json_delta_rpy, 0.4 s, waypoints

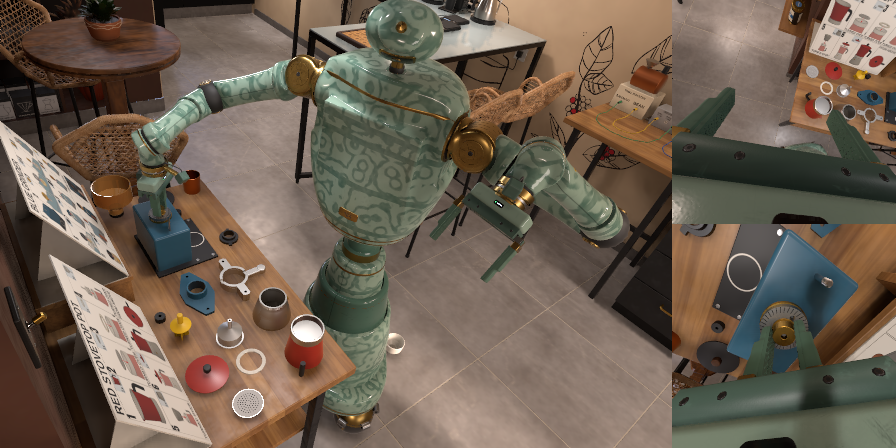R 411 -437 161, 0 0 -100, 90 43 1, 25. L 378 343 463, 62 -22 -75, -29 -96 4, 110. Base. Camera 1052 425 1005, -69 -35 -63, -54 83 14

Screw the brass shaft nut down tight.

{"right": {"position": {"x": -0.2, "y": -0.9, "z": -0.4}, "rotation": {"roll": -0.1, "pitch": 0.3, "yaw": -18.3}, "grip": 0.00}, "left": {"position": {"x": -0.2, "y": -0.1, "z": 0.1}}}
